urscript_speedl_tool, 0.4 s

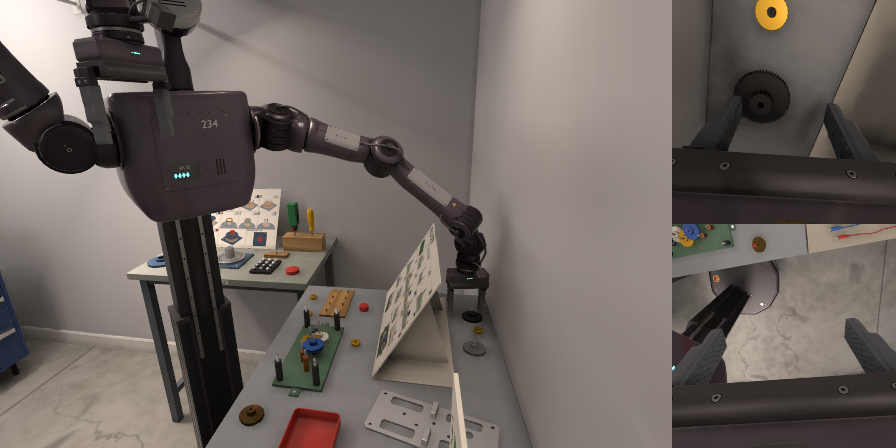R -298 16 562, 0 100 0, -29 0 -96, 110. L 357 584 966, -1 100 0, -100 -1 6, 76. Base. Camera 622, -2 30 95, 100 5 0

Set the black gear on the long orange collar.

speedl(in_tool([0.001, 0.000, 0.000, 0.00, 0.00, 0.00]), a=5) # right
rq_move(0) # right
speedl(in_tool([0.001, -0.001, 0.033, 0.00, 0.00, 0.00]), a=5) # left
rq_move(79) # left
set_base([0.000, 0.000, 0.000])
